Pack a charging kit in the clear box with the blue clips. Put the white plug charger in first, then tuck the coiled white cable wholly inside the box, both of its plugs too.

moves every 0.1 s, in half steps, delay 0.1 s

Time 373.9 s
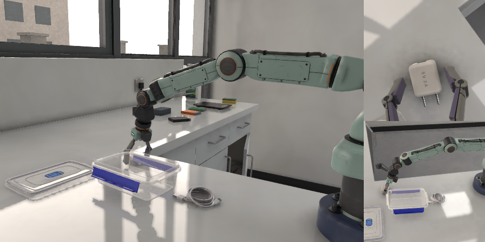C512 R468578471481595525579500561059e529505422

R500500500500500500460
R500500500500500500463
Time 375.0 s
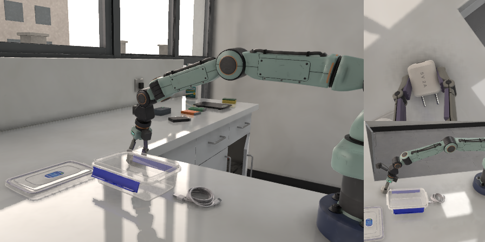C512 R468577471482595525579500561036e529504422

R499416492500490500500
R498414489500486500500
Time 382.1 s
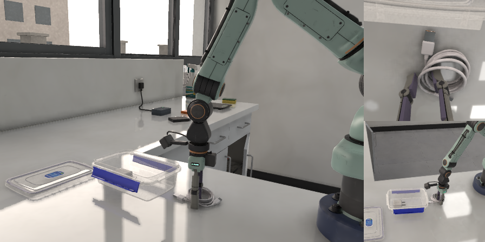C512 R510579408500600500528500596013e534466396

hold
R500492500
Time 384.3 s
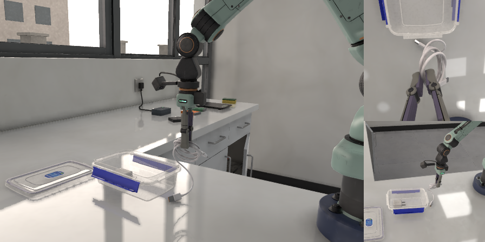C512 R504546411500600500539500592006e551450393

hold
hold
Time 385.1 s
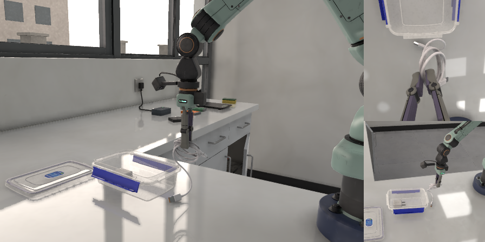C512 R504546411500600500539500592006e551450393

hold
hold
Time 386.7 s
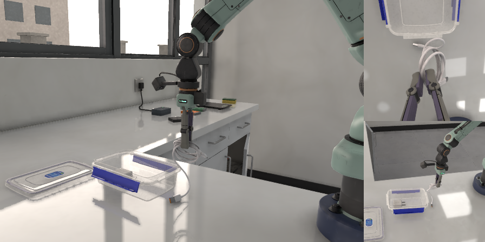C512 R504546411500600500539500592006e551450393

R499416502
R496396505500502500500
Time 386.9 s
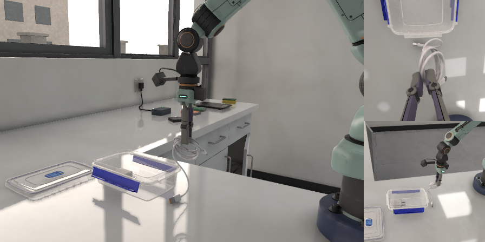C512 R504542411500600500539500592006e552449393

R488384509500504500500
R473388522501510498500
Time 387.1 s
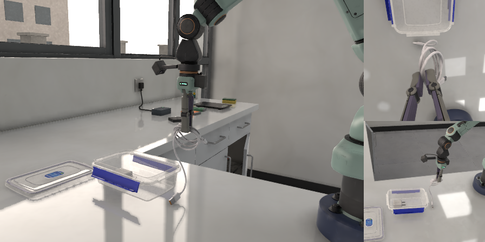C512 R503533411500600500539500592006e558446392

R452402537501514498500
R433432553500520500500
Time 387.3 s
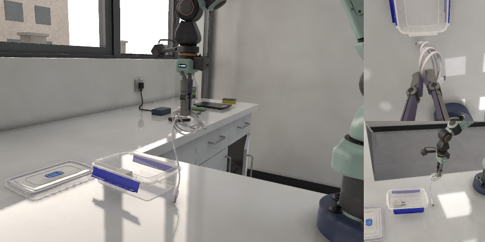C512 R502526412500600500540500591006e559445391

R419458565500522500500
R415480567500524500500
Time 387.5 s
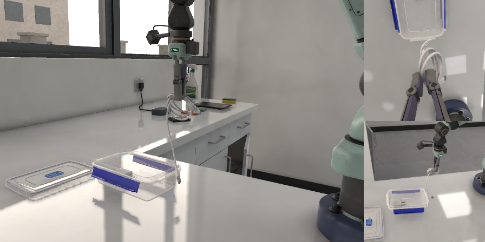C512 R498519416500600500545500589006e557446393

R417492565500522500500
R432498554502520501500
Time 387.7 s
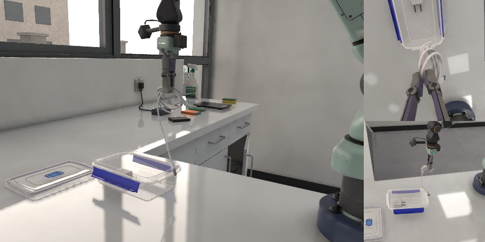C512 R491517421500600500550500587006e552450396

R447500541502514501500
R469500524
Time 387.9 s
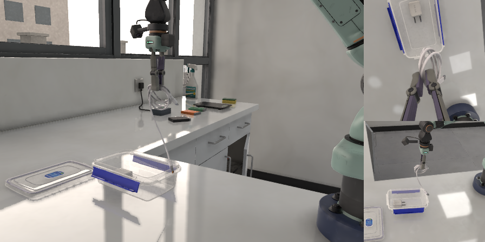C512 R485517426501600500555500584006e547455400

R483500512500504500500
hold
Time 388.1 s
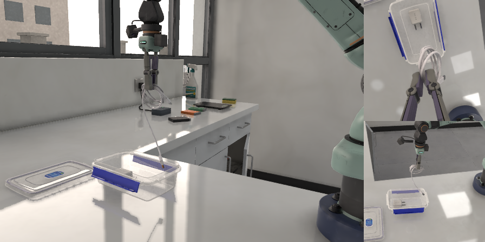C512 R482517428500600500557500582006e544457402

hold
hold
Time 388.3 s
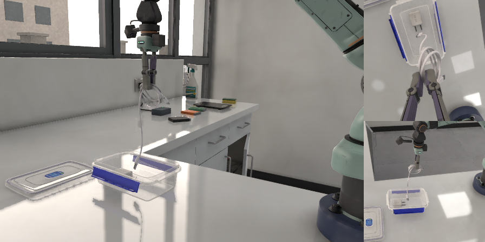C512 R481517429500600500558500582006e543458402

hold
hold
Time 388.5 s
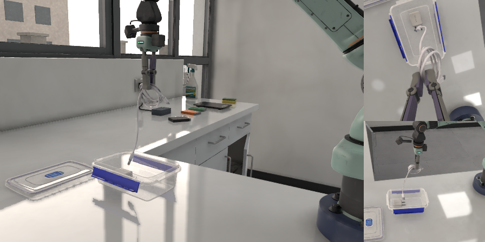C512 R481517429500600500558500581006e543458402

hold
hold
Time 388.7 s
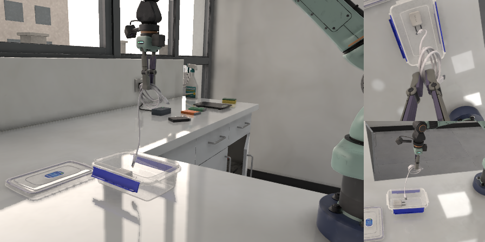C512 R481517429500600500558500581006e543458402

hold
hold
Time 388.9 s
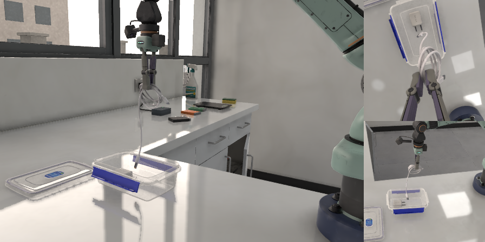C512 R481517429500600500558500581006e543458402

hold
hold
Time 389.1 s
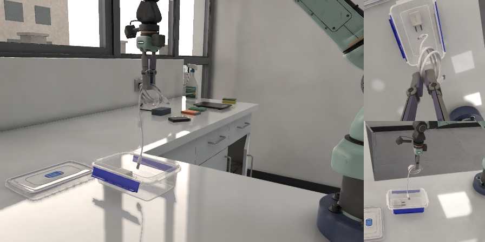C512 R481517429500600500558500581006e543458402

hold
hold
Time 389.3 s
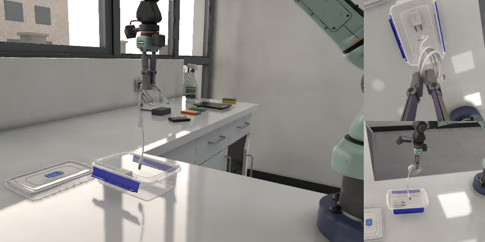C512 R481517429500600500558500581006e543458402

hold
hold
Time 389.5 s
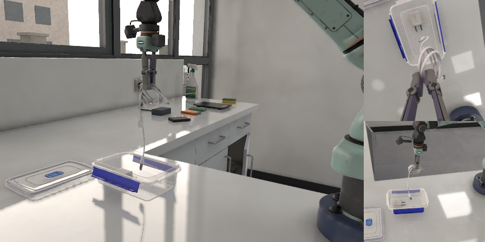C512 R481517429500600500558500581006e543458402

hold
hold
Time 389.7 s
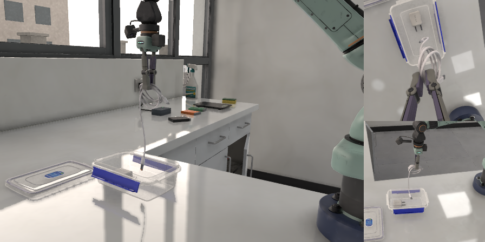C512 R481517429500600500558500581006e543458402

hold
hold
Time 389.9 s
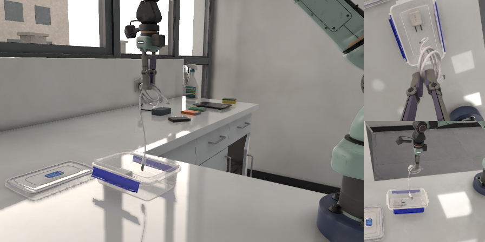C512 R481517429500600500558500581006e543458402

hold
hold
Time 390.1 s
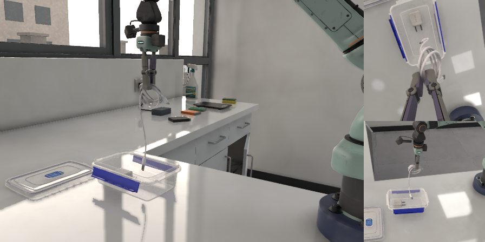C512 R481517429500600500558500581006e543458402

hold
hold
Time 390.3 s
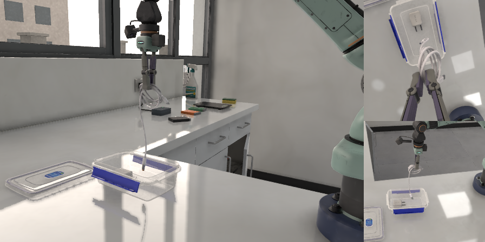C512 R481517429500600500558500581006e543458402

R502516497
R505534494
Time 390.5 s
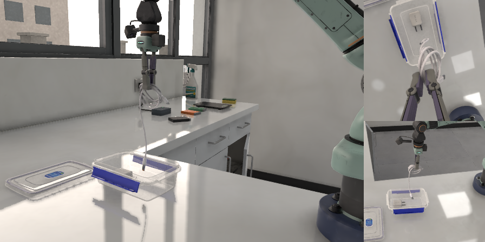C512 R481517429500600500558500581006e543458402

R507558490
R507576488
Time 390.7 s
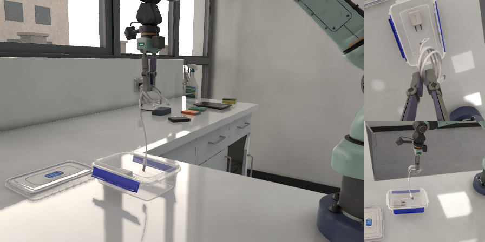C512 R481519428500600500558500581006e543458402

R506590489
R503598490
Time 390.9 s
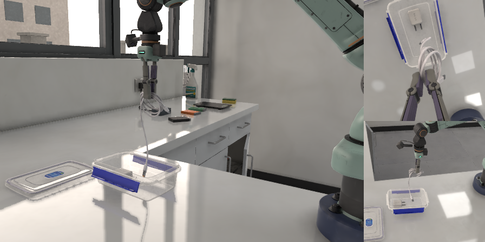C512 R482524428500600500558500581006e543458402

R498602493
R495604496
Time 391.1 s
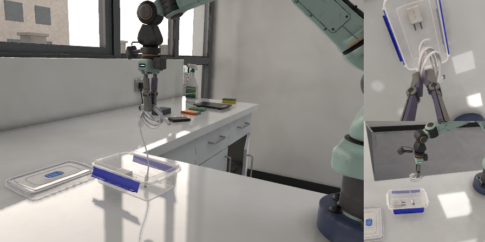C512 R482531427500600500558500581006e541460402

R490606500
R489606502
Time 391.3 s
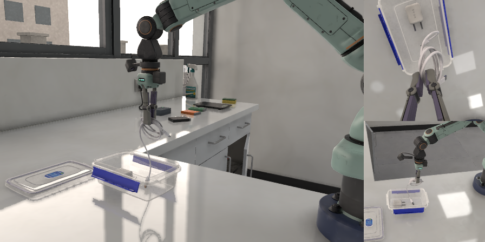C512 R482539426500600500558500581006e539462402

R487606500
R487604500
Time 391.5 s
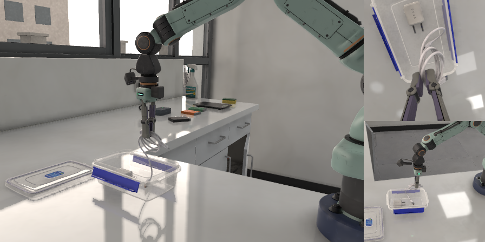C512 R481547426500600500558500581006e536466403

R486598499
R484592498
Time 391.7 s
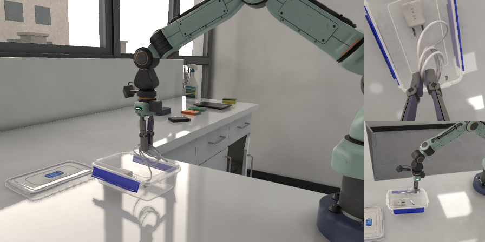C512 R480555426501600500558500581006e533470404

R484584495
R485576494
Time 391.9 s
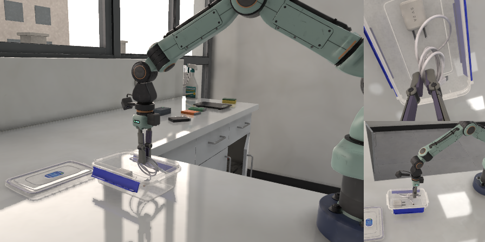C512 R479563426500600500558500581006e531474405

R488564493
R490552493
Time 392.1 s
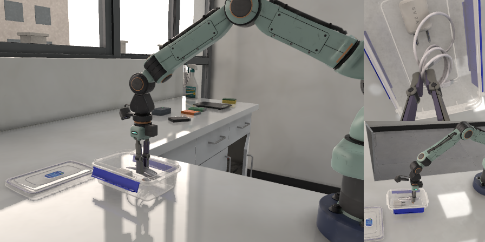C512 R478569426500600500558500581006e528479406

R494534495
R497518498
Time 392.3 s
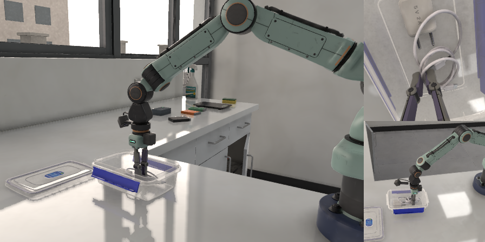C512 R477573425500600500558500581006e527482406

hold
hold
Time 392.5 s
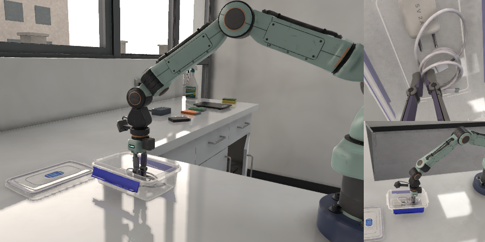C512 R476576425500600500558500581006e526484406

hold
hold
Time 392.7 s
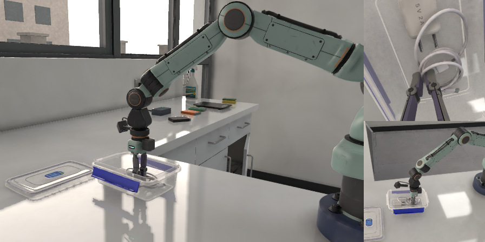C512 R476576425500600500558500581006e526484406

hold
R500500500500500500520
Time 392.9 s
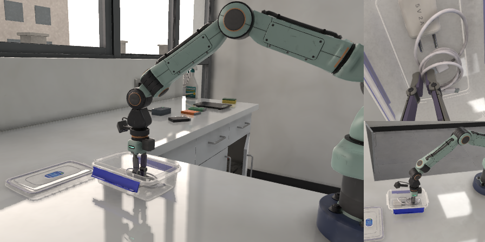C512 R476576425500600500558500581006e526484406

hold
hold
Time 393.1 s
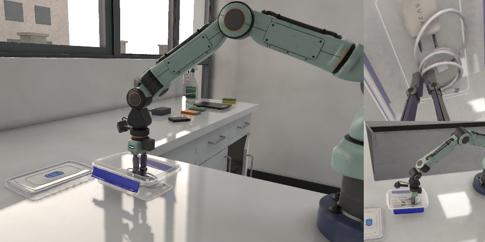C512 R476576425500600500558500581006e526484406

hold
hold
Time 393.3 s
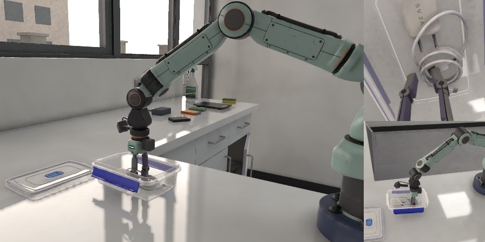C512 R476576425500600500558500581026e526484406

hold
R500496500
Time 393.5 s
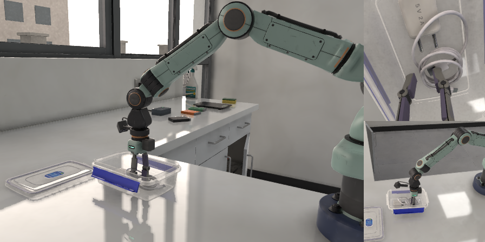C512 R476576425500600500558500581026e526484406

R500484500
R500468500
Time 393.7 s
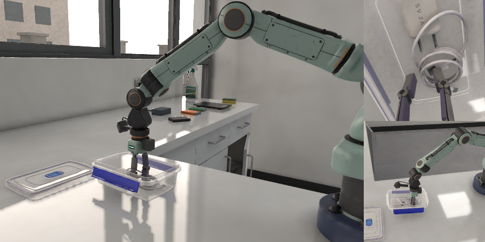C512 R476575425500600500558500581026e526484406

R500454500
R501440498500500500505
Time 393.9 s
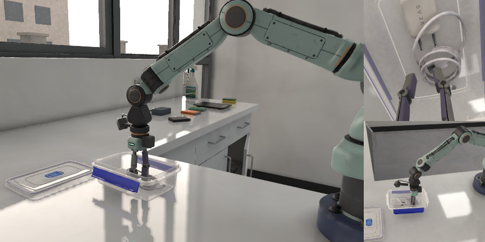C512 R476573425500600500558500581026e527483406

R505424496
R513408490500500500532
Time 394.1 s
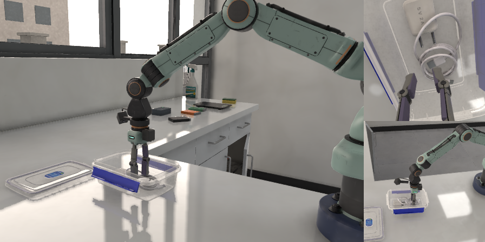C512 R476569425500600500558500581026e528480405

R531400478
R549400464500500500540
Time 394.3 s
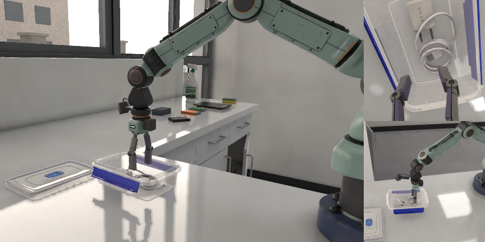C512 R477562424500600500558500581051e530476404

R559410457
R561424455500500500526e559420461
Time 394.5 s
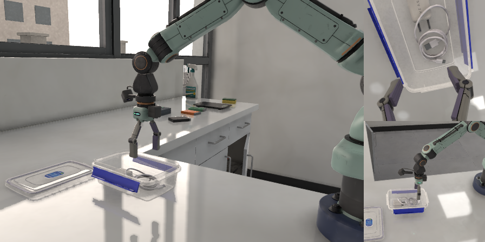C512 R481554422500600500558500581074e534469403

R552444464
R538462473
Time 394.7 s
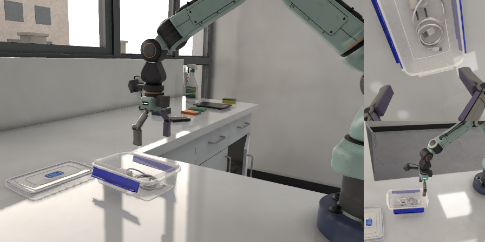C512 R486548418499600500558500582092e538462400

R524478485
hold
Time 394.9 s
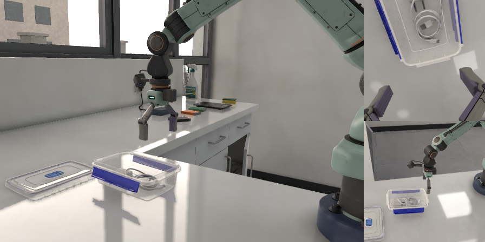C512 R489545416500600500558500581092e542458397

hold
hold
